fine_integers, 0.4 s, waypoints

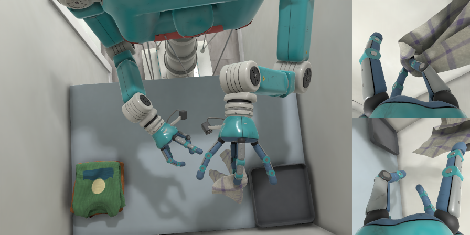R 492 -69 1043, 78 57 -26, 63 -68 37, 34, tips 0 -24 123, 91 0 113, 0 24 123, -96 0 108. L 548 17 1327, 98 -22 0, 0 1 -100, 0, tips 0 3 125, 75 0 122, 0 -9 125, -76 0 122. Base. Camera 482 -100 1932, -13 2 -99, 16 99 0
49230,-6887,104272,-20705,-11781,-18172,3400,0,-2370,12330,9104,0,11299,0,2370,12278,-9606,0,10848,54768,1704,132697,-10904,13749,-13657,0,0,315,12461,7510,0,12168,0,-930,12499,-7578,0,12183,0,0,0

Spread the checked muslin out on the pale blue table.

49832,-4568,104648,-19784,-9107,-17093,3466,0,-2421,12289,9464,0,10950,0,2403,12289,-9668,0,10896,54762,1717,132704,-10899,13750,-13656,0,0,-3363,9008,7492,0,12174,0,3514,7328,-7544,0,12198,1,0,0
